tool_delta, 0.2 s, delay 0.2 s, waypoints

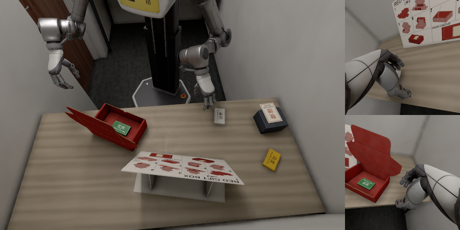R -479 669 559, 32 94 -11, -35 1 -94, 49, tips 13 18 134, 25 84 136, 6 83 135, -11 84 131. L 137 766 507, -7 100 -3, -51 -1 86, 76, tips 11 -5 134, 25 -97 135, 7 -97 135, -11 -98 131. Base. Camera 899, -1 88 48, 100 1 0

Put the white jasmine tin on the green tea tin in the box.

R500500500500500500501t499500500i500500500m500500500r500500500 L444456505504499446500t500500500i500500500m500500500r500500500 B500500500
